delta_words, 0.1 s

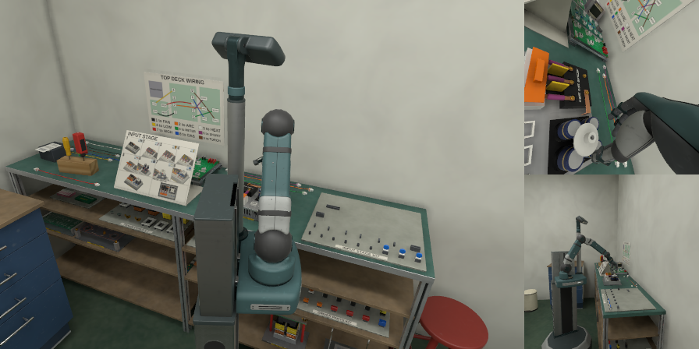R 64 703 1365, 23 97 5, -29 2 96, 44, tips 14 11 126, 21 87 128, 5 52 111. Base. Camera 867, 2 45 89, 100 -4 0

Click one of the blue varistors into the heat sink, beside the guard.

R right 0 open 28t501477497i495519496m500492468 B500500500
